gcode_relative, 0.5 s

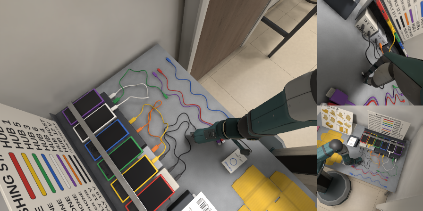R 386 338 16, 20 -10 -97, 47 88 1, 1, tips 14 34 125, 16 56 126, 6 44 69. Base. Camera 395 501 719, 27 -16 -95, -64 -76 -5

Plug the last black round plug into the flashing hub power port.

G91 G1 X6.2 Y4.5 Z0.3 A8.1 B14.4 C-22.5 S0.0
M100 (thumb) 1.0 -1.1 -0.4
M100 (index) 0.2 1.1 0.5
